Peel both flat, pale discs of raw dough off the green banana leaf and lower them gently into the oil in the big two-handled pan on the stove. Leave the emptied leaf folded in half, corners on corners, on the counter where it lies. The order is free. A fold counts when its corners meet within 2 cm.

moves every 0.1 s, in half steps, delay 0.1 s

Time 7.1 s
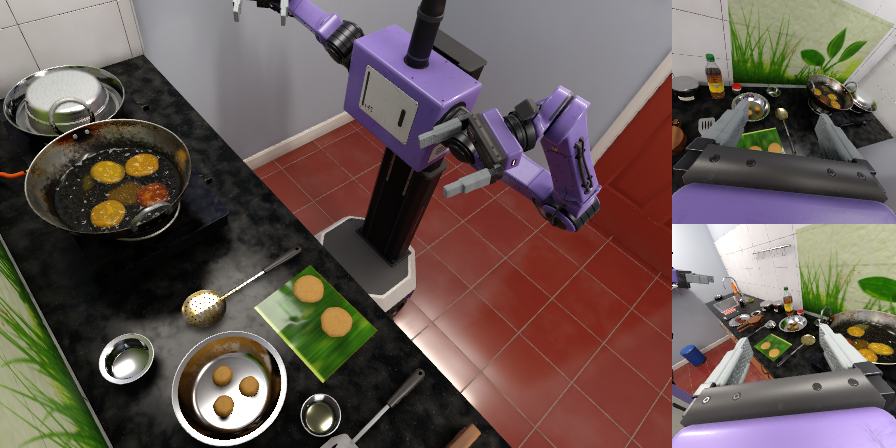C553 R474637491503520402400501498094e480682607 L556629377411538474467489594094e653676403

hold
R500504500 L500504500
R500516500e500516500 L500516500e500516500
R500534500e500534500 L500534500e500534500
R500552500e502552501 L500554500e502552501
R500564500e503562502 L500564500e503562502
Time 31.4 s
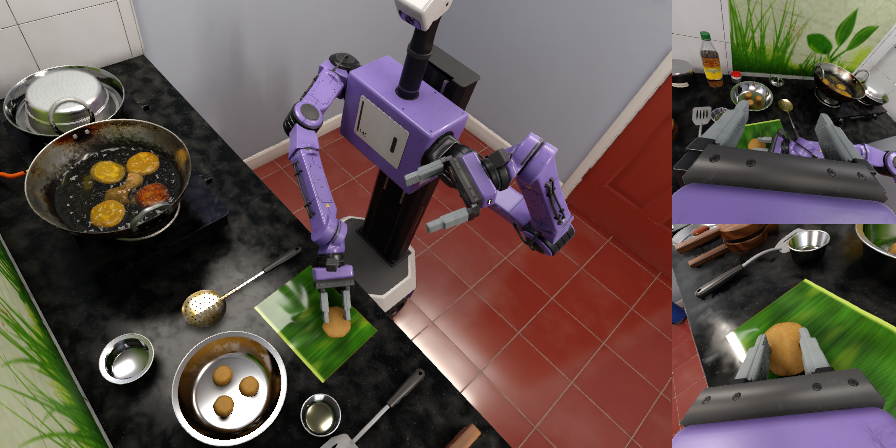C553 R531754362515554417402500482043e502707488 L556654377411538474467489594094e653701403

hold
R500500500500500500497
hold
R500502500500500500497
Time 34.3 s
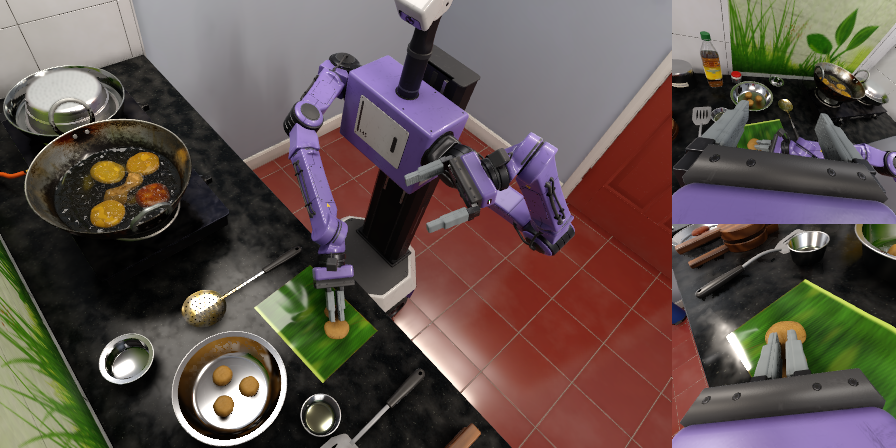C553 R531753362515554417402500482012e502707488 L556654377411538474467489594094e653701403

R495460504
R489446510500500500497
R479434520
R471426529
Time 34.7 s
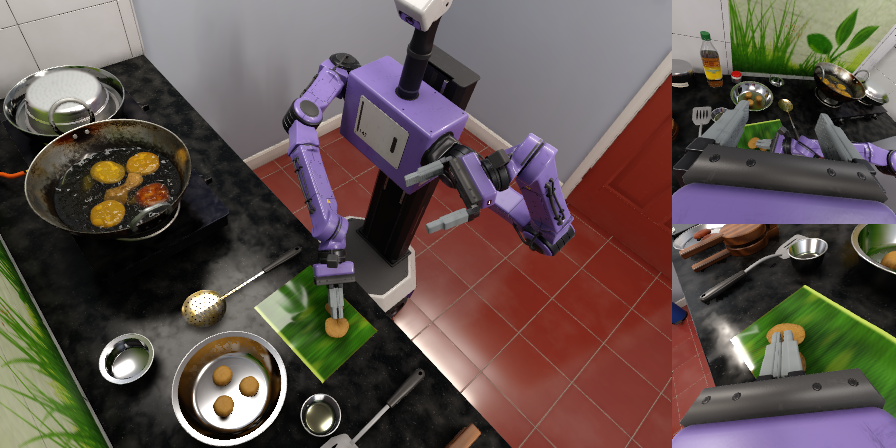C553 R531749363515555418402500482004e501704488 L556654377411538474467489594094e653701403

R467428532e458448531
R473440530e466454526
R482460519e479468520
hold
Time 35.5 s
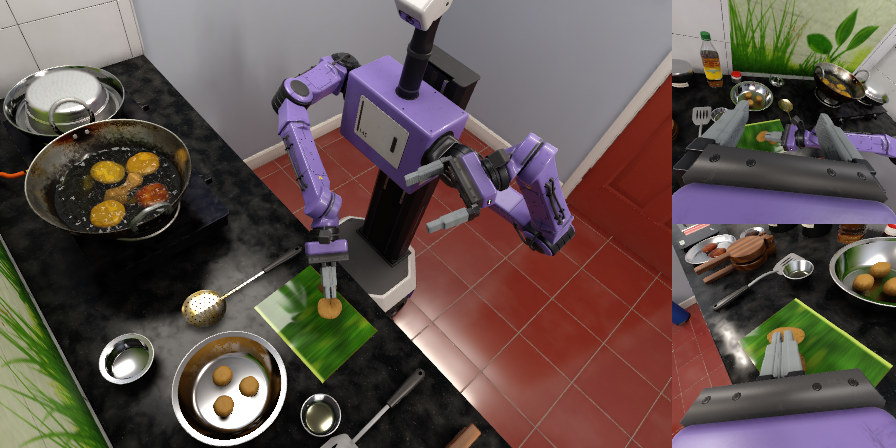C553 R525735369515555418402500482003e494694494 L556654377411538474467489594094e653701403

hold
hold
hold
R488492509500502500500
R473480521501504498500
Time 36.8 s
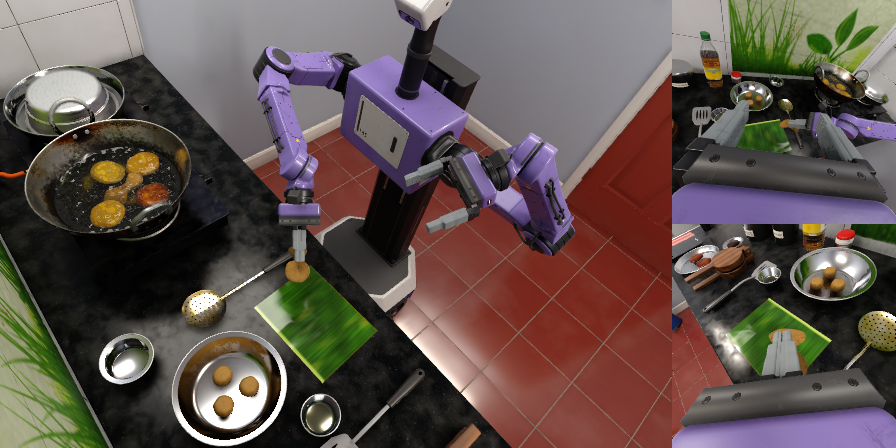C553 R504720386507557418400500492000e479682512 L556654377411538474467489594094e653701403

R398428581507512500500
R398430581506512501500
R398430581504512500500
R398430581504512500500
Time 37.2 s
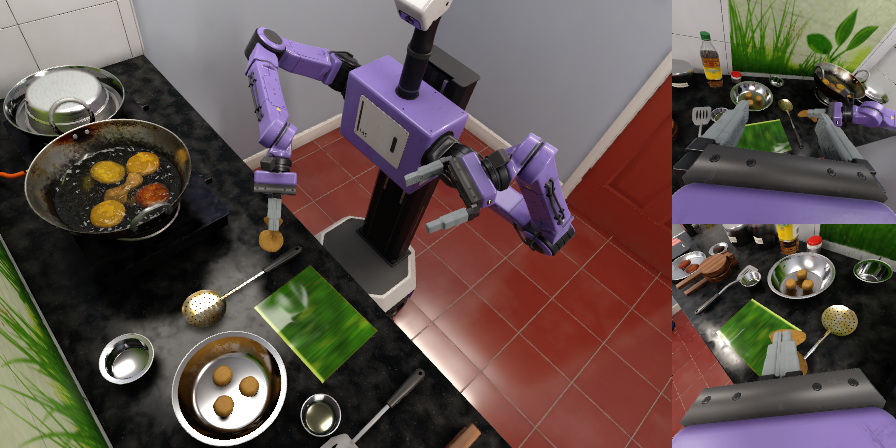C553 R487709398501559420400500498000e473677525 L556654377411538474467489594094e653701403

R398428581505512499500
R396430580507512500500
R392432576507512500500
R388436571506512501500
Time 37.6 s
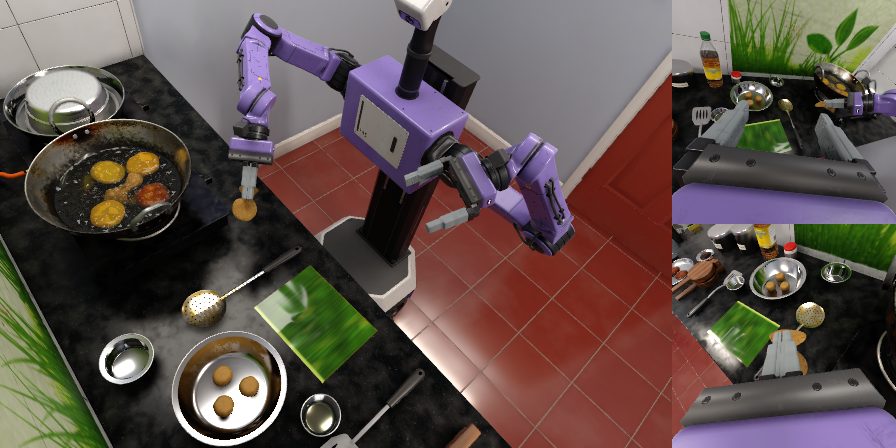C553 R471698411496561421400500505000e469675538 L556654377411538474467489594094e653701403

R379442559504514500500
R370452546502514501500
R361464527497516501500
R356476508493516500500
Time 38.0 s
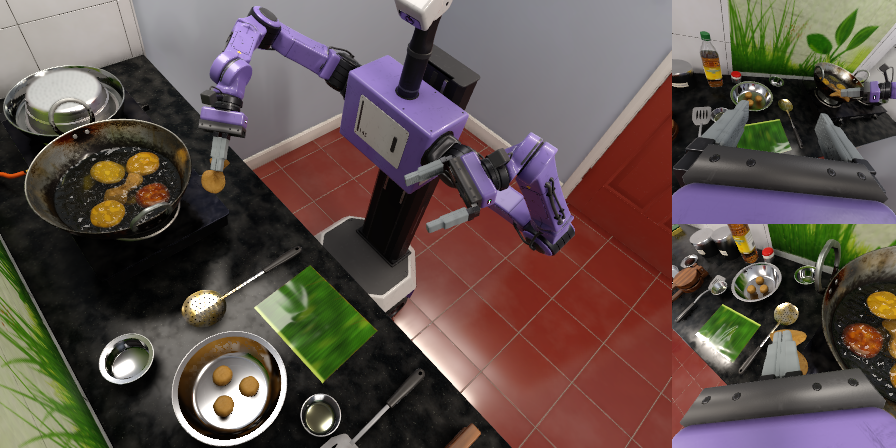C553 R453689421491563423401500512000e468675544 L556654377411538474467489594094e653701403

R356490489490516501500
R358500474489514503500
R368514464489514503500
R383528458489514503500
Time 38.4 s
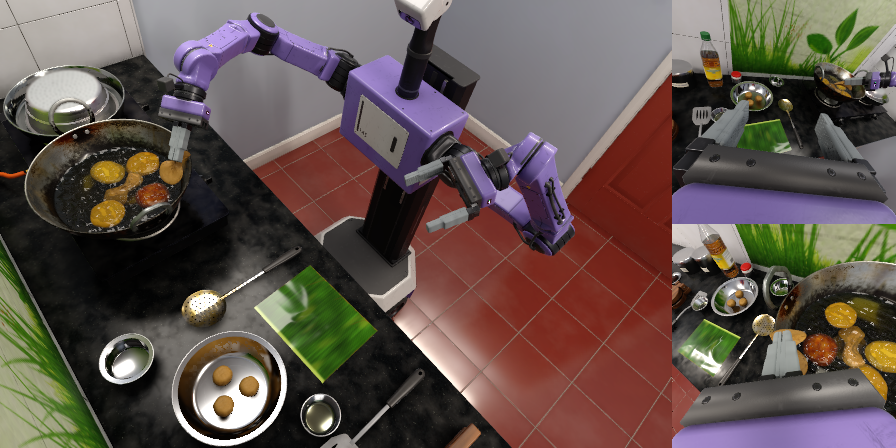C553 R433686422485561422402501519000e467678539 L556654377411538474467489594094e653701403

R409542458
R432552457493508503500
R457560458
R472566458
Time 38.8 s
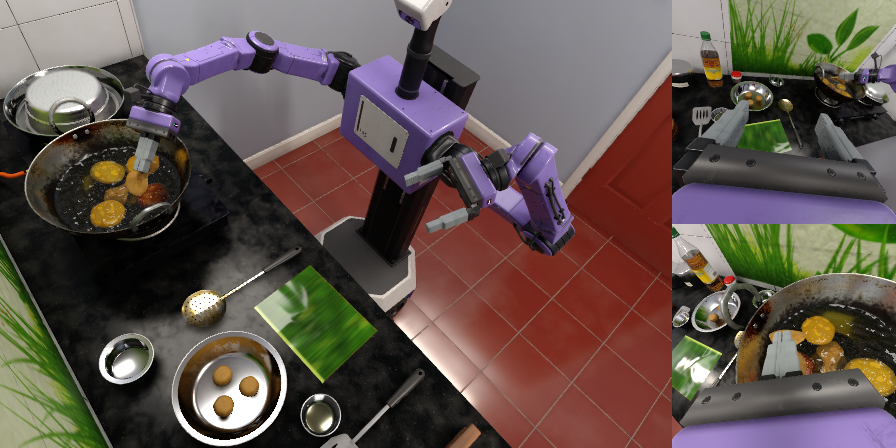C553 R414691415479557420403501525000e469684527 L556654377411538474467489594094e653701403

R482570459
R487570460
R489566463
R492556470
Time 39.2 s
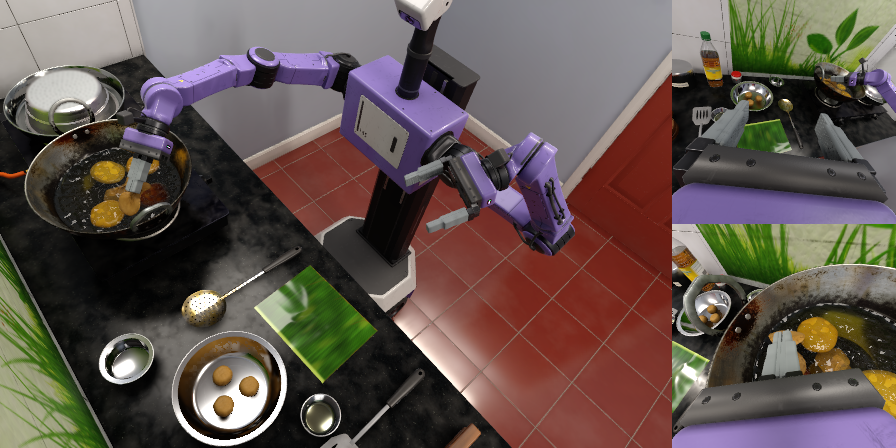C553 R410700410478556420404500526000e470691519 L556654377411538474467489594094e653701403

R495538481
R499518490500500500500
R499506497
hold
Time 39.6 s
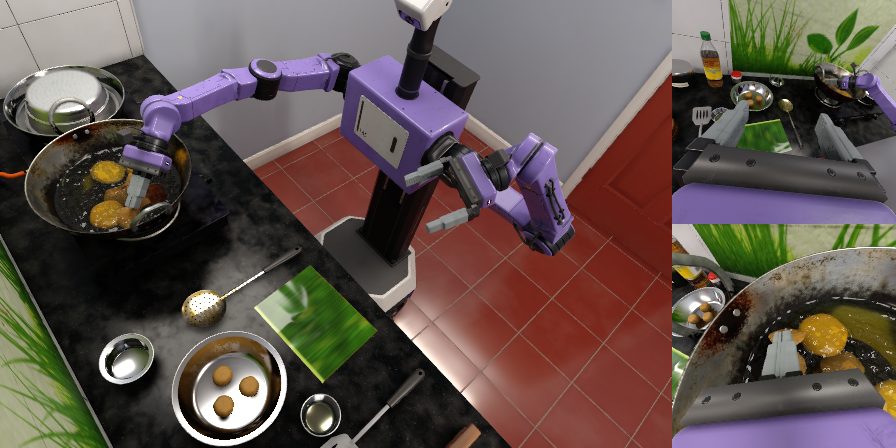C553 R409709405478556420404500527000e473695513 L556654377411538474467489594094e653701403

hold
hold
R500500500500500500520
hold
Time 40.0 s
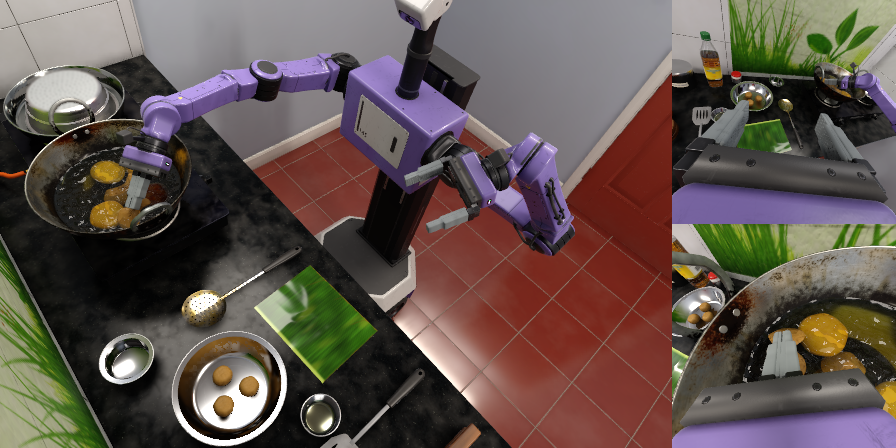C553 R409709405478556420404500526000e473695513 L556654377411538474467489594094e653701403

R500498500
hold
R500500500500500500515
hold
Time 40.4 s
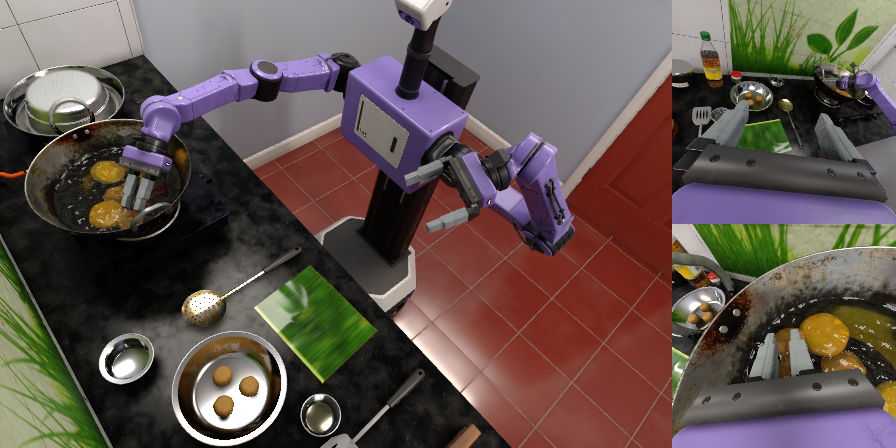C553 R409709405478556420404500526020e473695512 L556654377411538474467489594094e653701403

hold
hold
R501490505
R503476514
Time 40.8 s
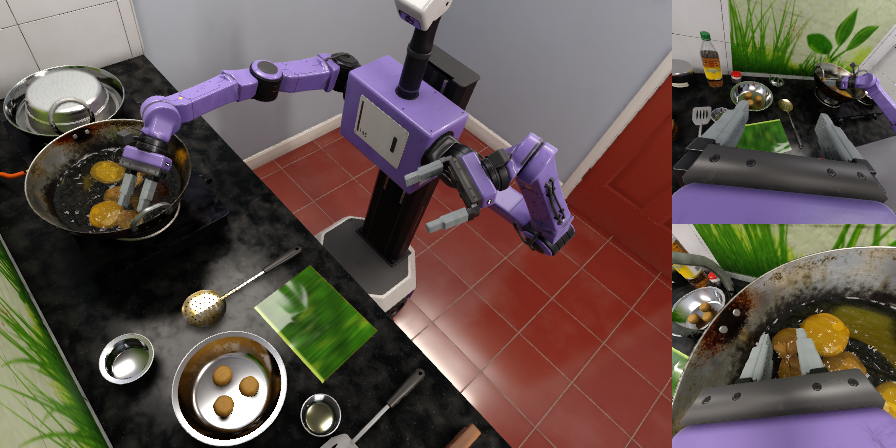C553 R409709405478556420404500526035e473695512 L556654377411538474467489594094e653701403

R507450527500500500503
R510426541
R520408552
R534402557
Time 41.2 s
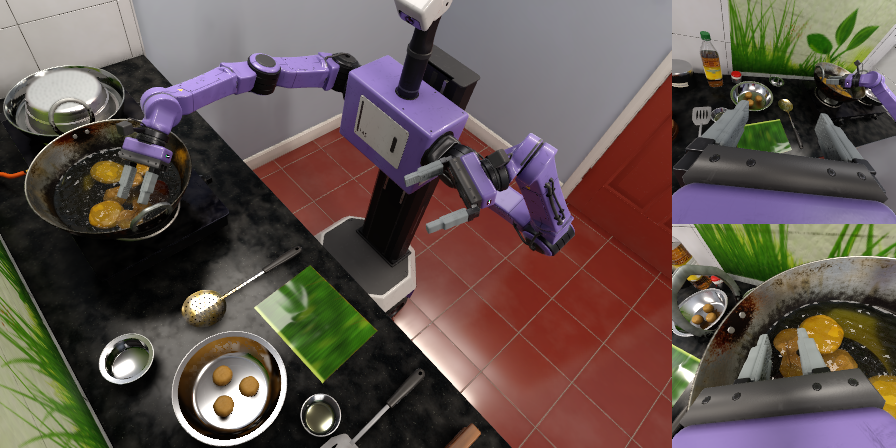C553 R410703408478556420404500527038e471691517 L556654377411538474467489594094e653701403

R559414558503496499505
R589436558507492500500e487440597
R617460553510488499503
R637482547511486497500
